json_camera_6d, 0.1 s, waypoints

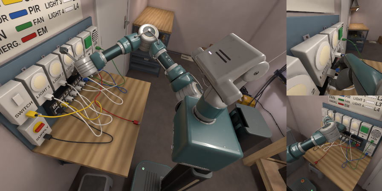R -373 -133 742, -73 36 59, 19 -72 67, 14, tips 15 27 124, 15 68 126, 7 43 72, -10 40 64, -21 39 58. Base. Camera 738, 15 -69 -71
{"arm": {"position": [-0.373, -0.133, 0.742], "rotation": [-0.659, -0.600, -0.453, 0.190, -0.716, 0.671], "gripper": 0.014, "thumb": [0.015, 0.027, 0.124], "index": [0.015, 0.068, 0.126], "middle": [0.007, 0.043, 0.072], "ring": [-0.010, 0.040, 0.064], "little": [-0.021, 0.039, 0.058]}, "base": [0.000, 0.000, 0.000]}

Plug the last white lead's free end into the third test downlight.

{"arm": {"position": [-0.373, -0.132, 0.742], "rotation": [-0.666, -0.593, -0.452, 0.184, -0.718, 0.671], "gripper": 0.014, "thumb": [0.015, 0.027, 0.124], "index": [0.015, 0.068, 0.126], "middle": [0.007, 0.043, 0.073], "ring": [-0.010, 0.040, 0.065], "little": [-0.021, 0.039, 0.058]}, "base": [0.000, 0.000, 0.000]}
